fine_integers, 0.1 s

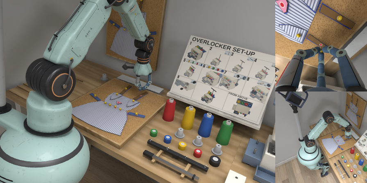R 497 -70 53, 5 -2 -100, 100 -3 5, 6, tips 0 -10 146, 11 6 146, -9 5 146. Base. Camera -525 -574 668, 78 40 -49, 50 -86 9
49676,-6956,5303,22124,21564,375,599,0,-1031,14628,1050,582,14600,-929,526,14620,0,0,0

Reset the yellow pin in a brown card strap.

49740,-7196,4359,22241,21535,332,0,0,-629,14430,551,246,14309,-479,324,14382,10,-2,0
